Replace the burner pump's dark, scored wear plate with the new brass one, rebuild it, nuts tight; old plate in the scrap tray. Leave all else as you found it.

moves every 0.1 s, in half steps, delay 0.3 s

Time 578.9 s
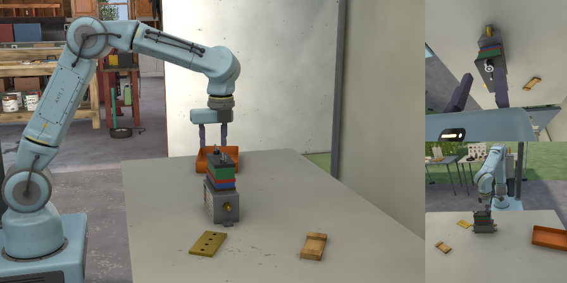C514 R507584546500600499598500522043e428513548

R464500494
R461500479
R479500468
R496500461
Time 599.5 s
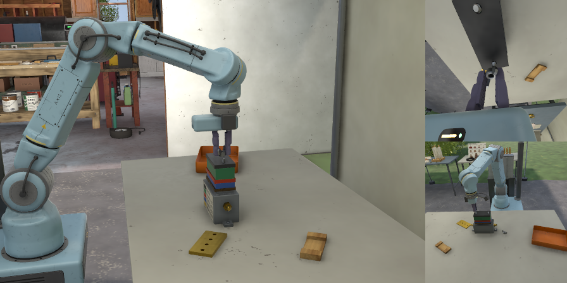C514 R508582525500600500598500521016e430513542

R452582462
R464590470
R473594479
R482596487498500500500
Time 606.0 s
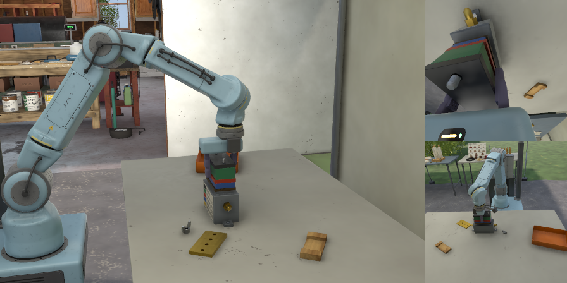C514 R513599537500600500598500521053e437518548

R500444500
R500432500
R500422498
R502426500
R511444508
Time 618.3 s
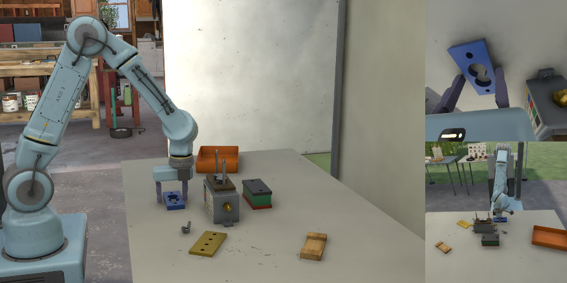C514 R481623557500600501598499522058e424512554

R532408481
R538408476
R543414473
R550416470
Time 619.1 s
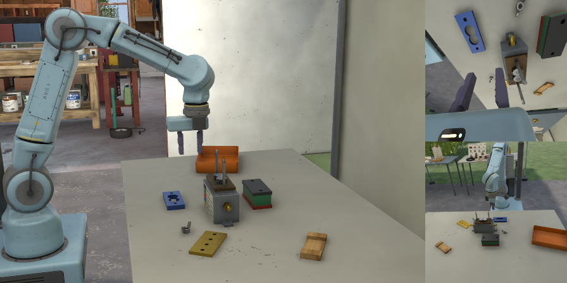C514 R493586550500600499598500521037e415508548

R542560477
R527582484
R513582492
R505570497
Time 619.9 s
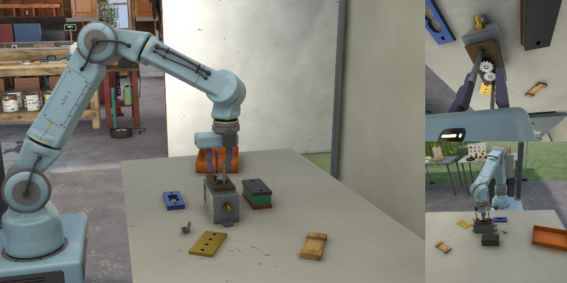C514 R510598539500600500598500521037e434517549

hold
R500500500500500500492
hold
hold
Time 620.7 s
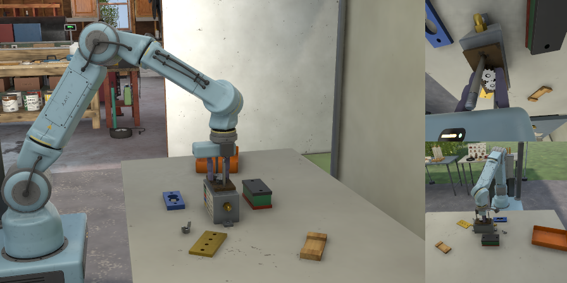C514 R509603539500600500598500521029e435517549

hold
hold
hold
R500484500
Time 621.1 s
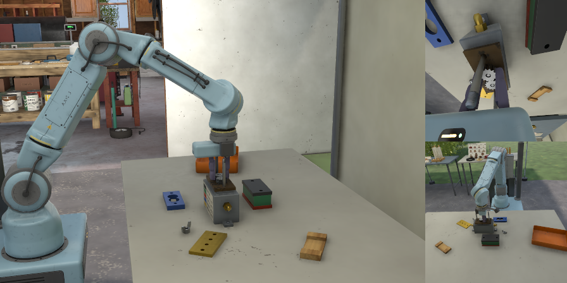C514 R509602539500600500598500521024e434517549

R498466500
R490456498
R481458495
R453476490
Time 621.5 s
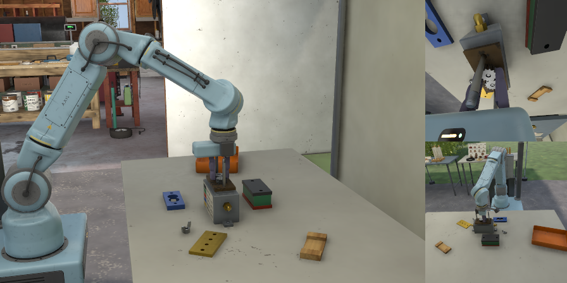C514 R509601539500600500598500521023e434516549

R429502486
R419530485
R423554485
R435572487
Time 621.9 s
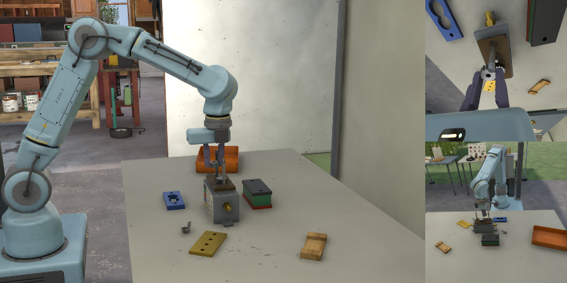C514 R503594538500600500598500521023e427512547

R451578490
R468580495
R480576497
R490562498
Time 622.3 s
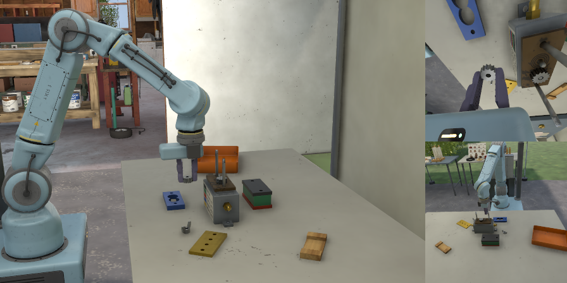C514 R487604535501600500598499521023e418509545

R496542497
R500528500498500500500
R500520500
hold
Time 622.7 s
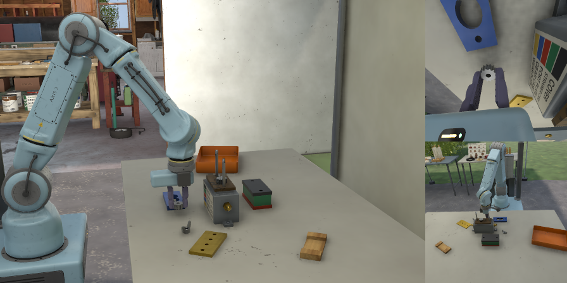C514 R482620534500600500598500521023e425511545

R500504500
hold
hold
R500500500
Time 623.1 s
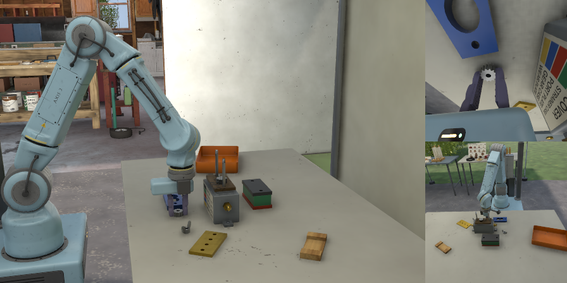C514 R482624534500600500598500521023e428513546

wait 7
R500500500500500500514
hold
hold
hold
hold
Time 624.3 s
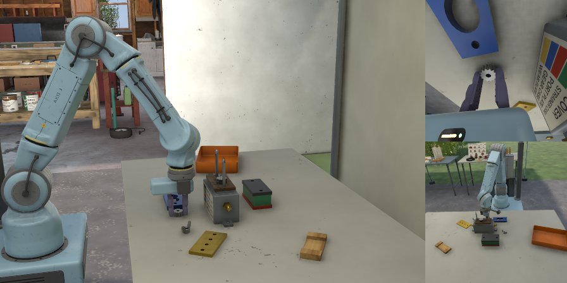C514 R482624534500600500598500521025e428513546

hold
R502498500
R506492501
R510480502
R512454502
R516428501
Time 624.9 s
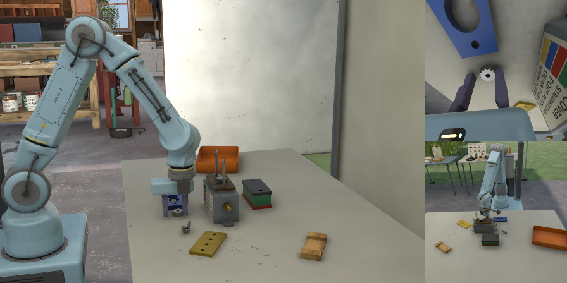C514 R482624534500600500598500521037e428513546

R526412500
R544412501
R565418501
R579436501
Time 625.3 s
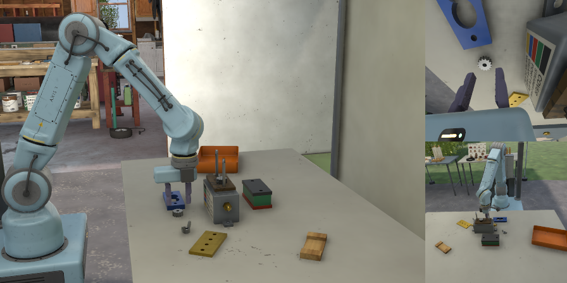C514 R485614534500600500598500521037e423510546

R589460501
R585486502
R561518500
R530538501
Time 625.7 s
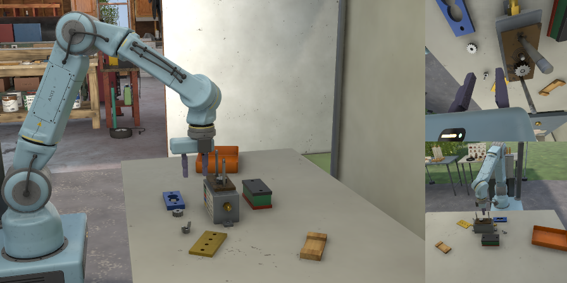C514 R498597534500600499598500521038e424511546

R506538499
R494526497
R492512497
hold
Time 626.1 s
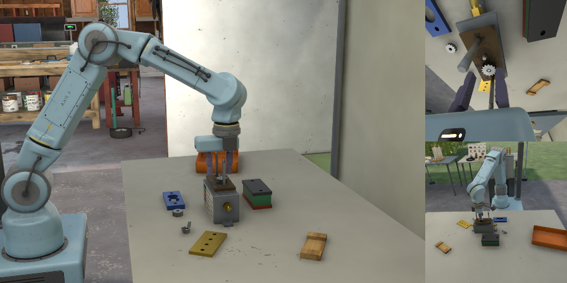C514 R511599534500600499598500521037e435517547

hold
R500500500502500500491
hold
R500500500500500500500
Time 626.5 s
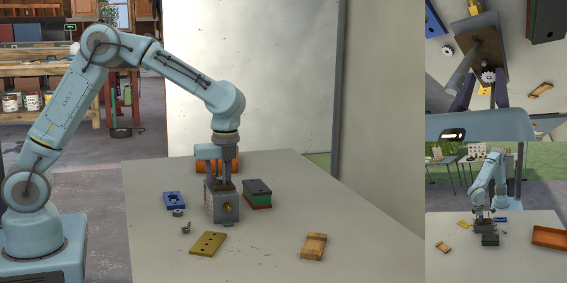C514 R510602534500600499598500521037e436517547

hold
hold
hold
hold
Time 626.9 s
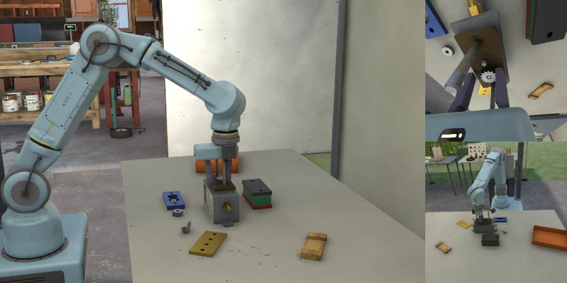C514 R510602534500600500598500521037e436517547

hold
R500500500500500500485
hold
hold
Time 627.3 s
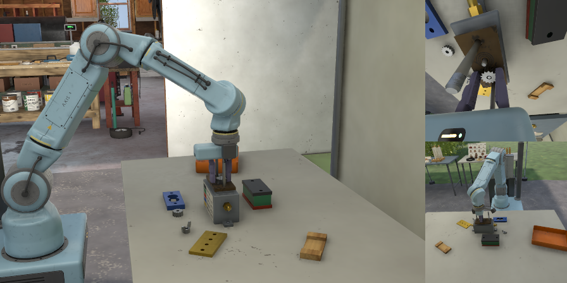C514 R510602534500600500598500521028e436517547

hold
hold
hold
R500484500
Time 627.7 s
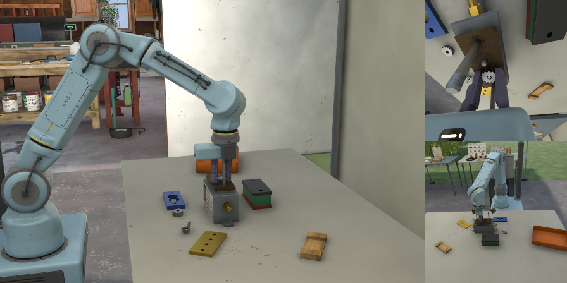C514 R510602534500600500598500521023e436517547

R500464500
R498438500
R496422499
R489418494
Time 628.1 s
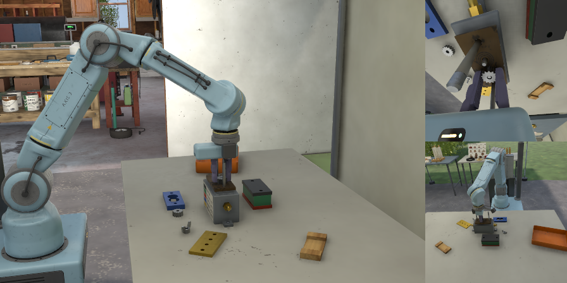C514 R510601534500600500598500521023e435517547

R479430490
R466462484
R455498480
R449540477
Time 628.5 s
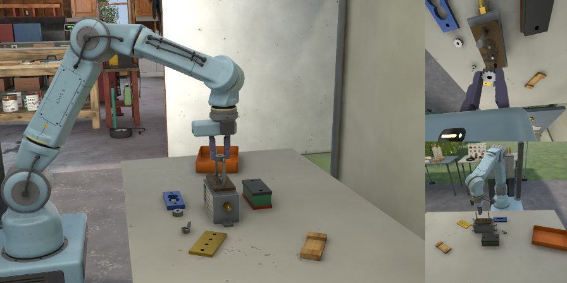C514 R509585533500600500598500521023e430514546

R447568477
R451582478
R457586481
R460590483
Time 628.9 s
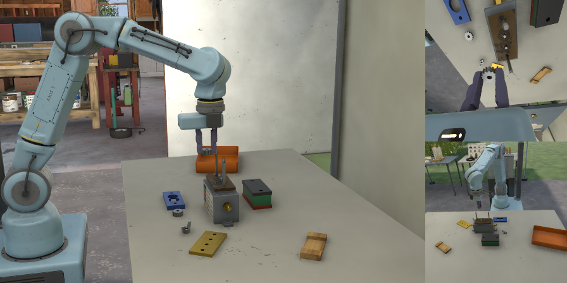C514 R500584529500600500598500521023e422510543

R466588486
R472586487
R477580490
R487562494
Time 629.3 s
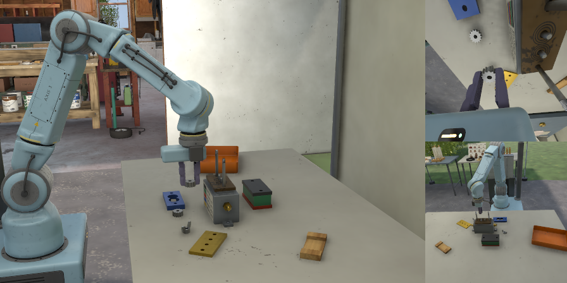C514 R489603525500600500598500521023e421509542

R494542497
R498528500
R500520500
hold
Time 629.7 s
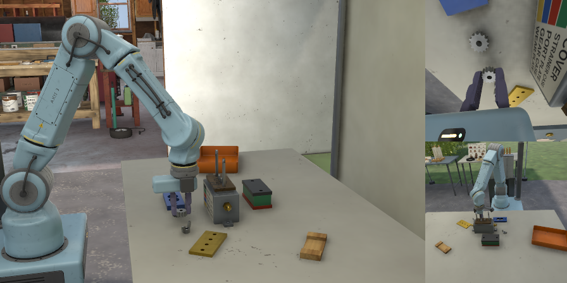C514 R485620523500600500598500521023e428512542

hold
R500500500
hold
hold
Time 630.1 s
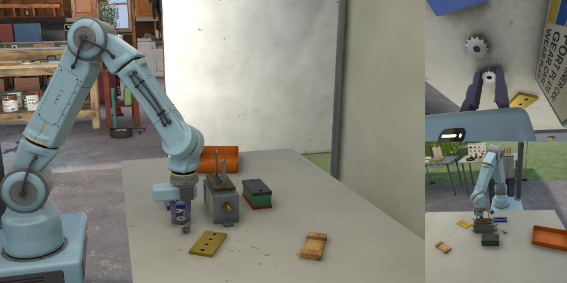C514 R484624523500600500598500521023e431514542

hold
hold
hold
hold
hold
R500500500500500500514
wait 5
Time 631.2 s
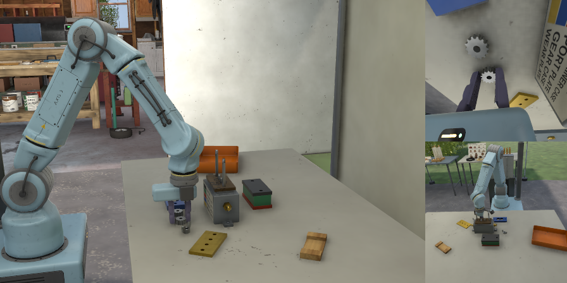C514 R484624523500600500598500521033e430514542

hold
R504494501
R510486502
R512464504
R511436506500500500527
R519414509
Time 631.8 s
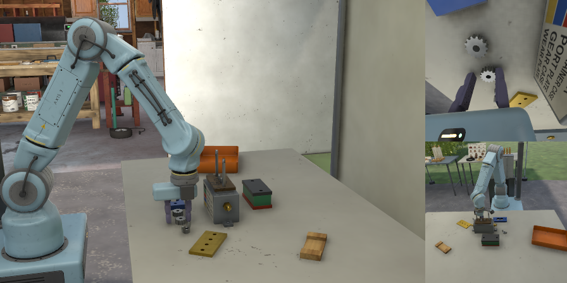C514 R485623523500600500598500521037e430514542

R532408515
R550412527
R567426535
R580452542
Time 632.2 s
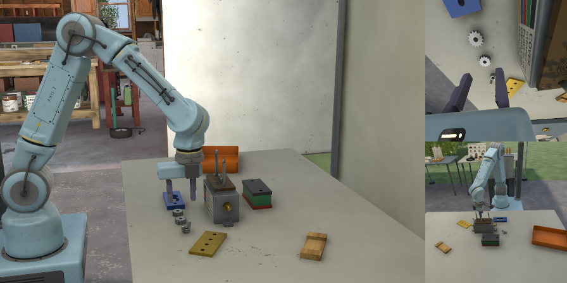C514 R489608524500600500598500521050e424511542

R590478545
R577512539
R554544527
R524552514
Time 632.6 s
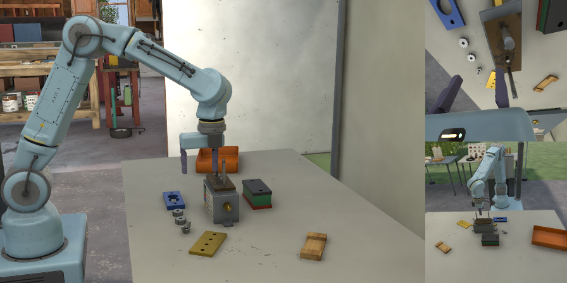C514 R504594532500600500598500521064e427512545

R503544505
R494524499
R496510497
hold
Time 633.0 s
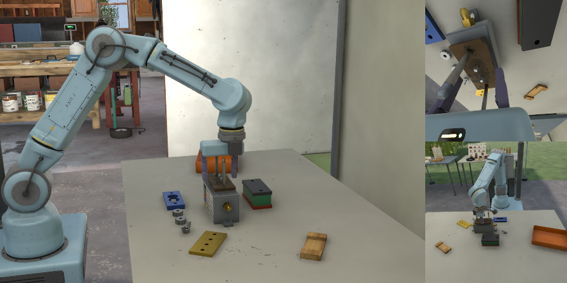C514 R514603538500600500598500521064e438519549

R500500500500500500494
hold
hold
hold
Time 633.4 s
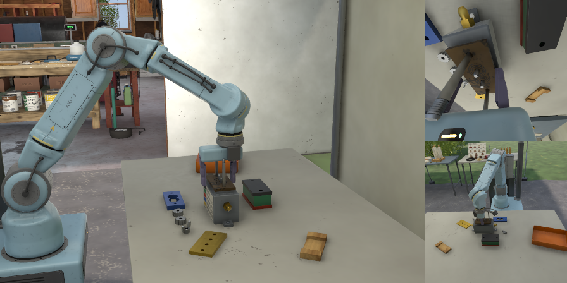C514 R513605537500600500598500521064e439519549

R500500500500500500485
hold
hold
hold
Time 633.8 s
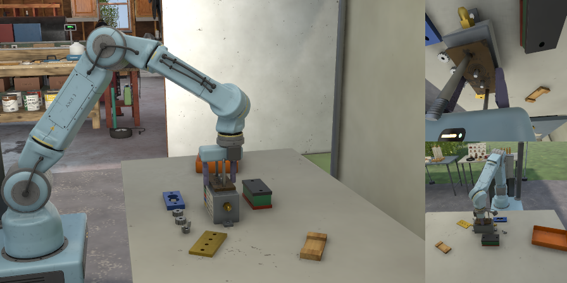C514 R513605537500600500598500521056e439519549

hold
hold
R500482500
R500464500
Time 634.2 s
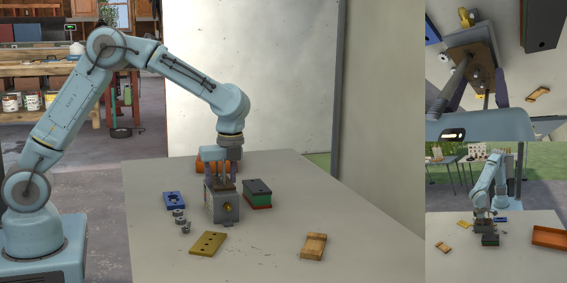C514 R513605537500600500598500521053e439519549

R498444500
R500436500
R500432500
R500434500
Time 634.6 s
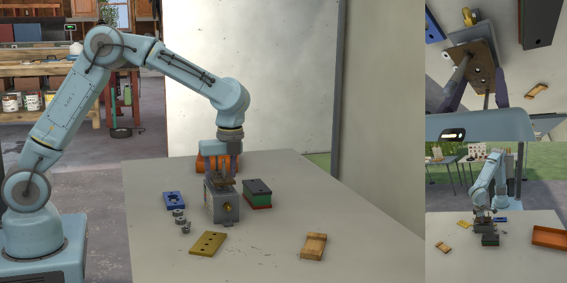C514 R513600537500600500598500521053e437518548

R499438504
R500444514
R499460542500504500500
R502478571500506500500
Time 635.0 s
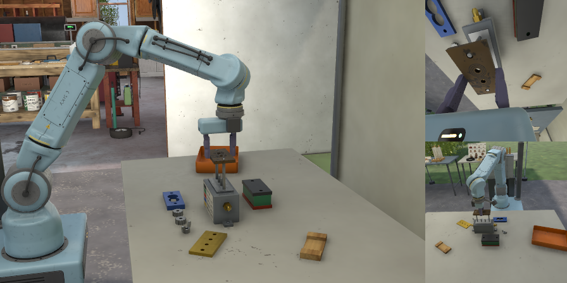C514 R513585537500600500598500521053e433516548

R503494594500506502500
R501504602500508502500
R501512606500508500500
R501516604500508500500
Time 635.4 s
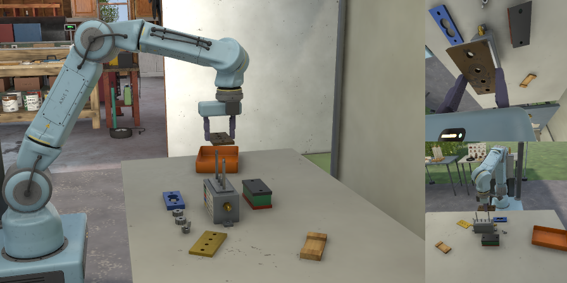C514 R513578549501600500598499518053e431515550

R501520606500508502500
R499522601500508500500
R500524599502508500500
R502528600500508500500
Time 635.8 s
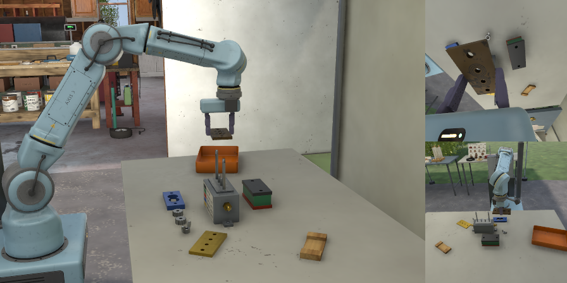C514 R513581572500600499599500512053e432517559

R501532602500508500500
R500532599500508502500
R502532596500508502500
R502538596500508500500
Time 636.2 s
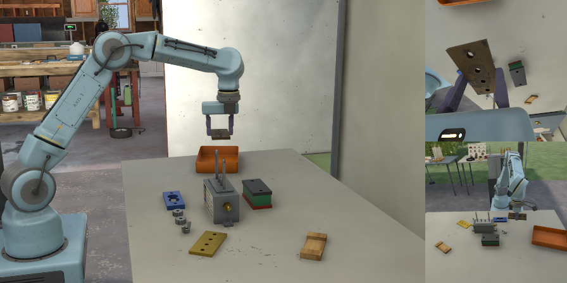C514 R514588595501600499600499505053e435523570

R500542597502508500500
R501546593502506500500
R502552584500506500500
R500554571500506500500
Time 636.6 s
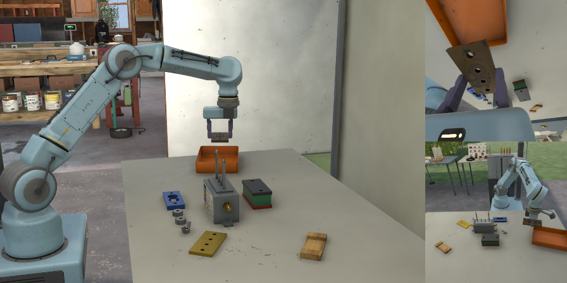C514 R514596616500600499600500499053e439531582

R500548547
R500536522
R501516506
R500504502
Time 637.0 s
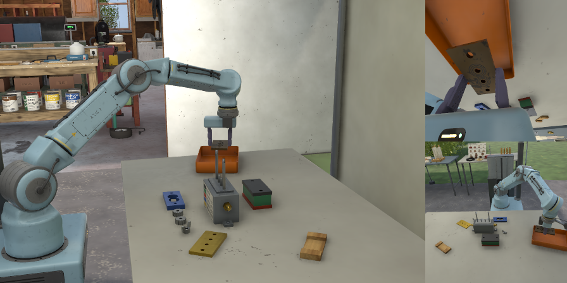C514 R514608634500600500600500494053e443543593

hold
hold
R498510500
R496524501500502502500
R495538503
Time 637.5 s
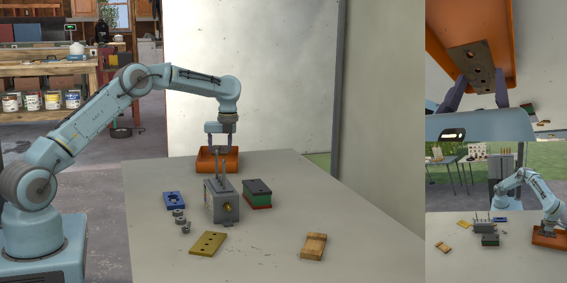C514 R514612636500600500600500494053e444546595

R498542502500500500500
R498536500
R500524500
R500516500
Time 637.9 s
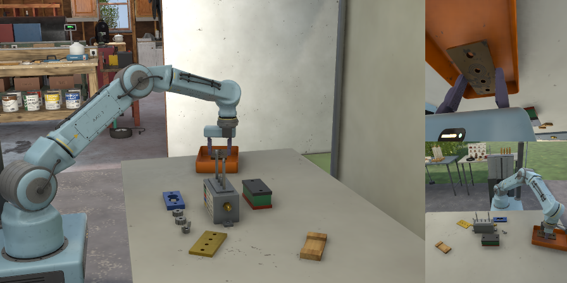C514 R513617636500600500600500494053e444547596

R500514498
R500506498
hold
R500502500
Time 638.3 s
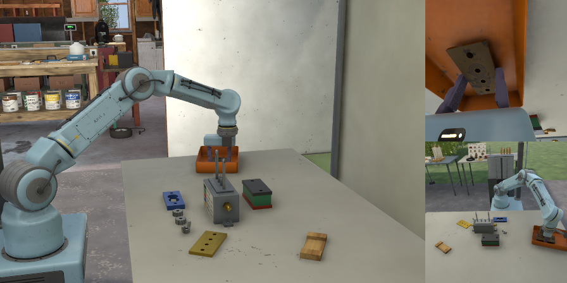C514 R513623636500600500600500494053e445549597

hold
R500504500500500500510
R500504500500500500508
hold
hold
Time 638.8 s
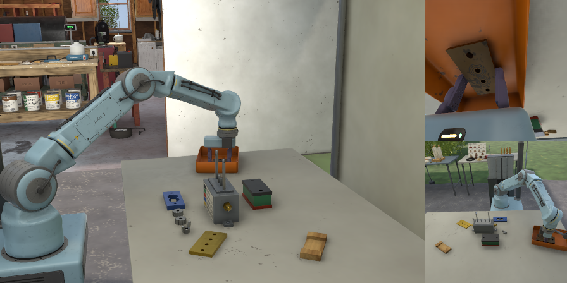C514 R513624636500600500600500494053e445549597

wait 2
R500498500
R502486500
R504468499
R503444496
R501424492
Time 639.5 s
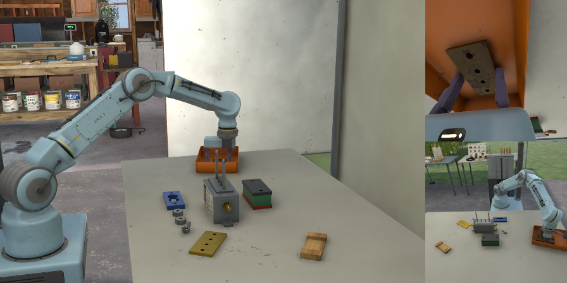C514 R513624636500600500600500494061e445550597

R498414475
R497412457500502500503
R496416439500504500500
R496426424500504500500
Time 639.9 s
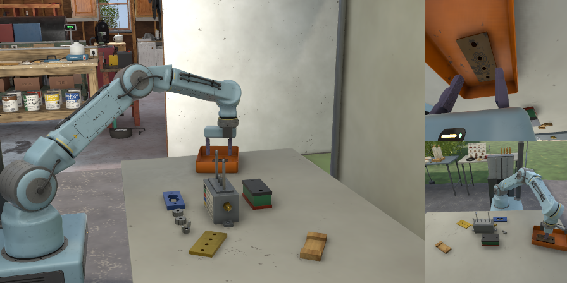C514 R514613635500600500600500494061e444546595

R496438414500506500500
R495448410
R495456406500504502500
R494460402500506502500
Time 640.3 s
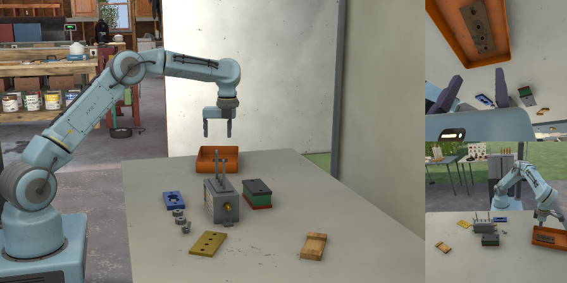C514 R513595623501600500600500492064e440535587

R495466398500506500500
R494472400500506500500
R495476398498506500500
R495482398498506500500
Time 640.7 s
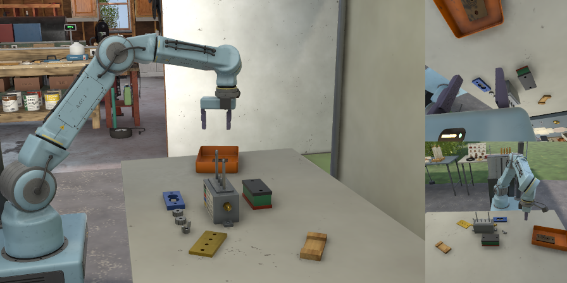C514 R512584602500600500599500488064e435525576

R493484395500506500500
R495488398500506500500
R495494398500506500500
R495498398500506500500
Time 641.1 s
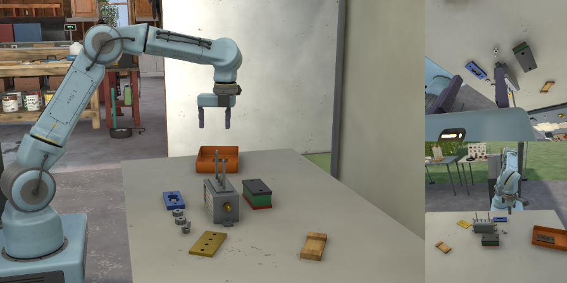C514 R511579579500600500599500483064e430518565

R495500394500506500500
R495504394500506500500
R495510396500506500500
R495516398498506500500
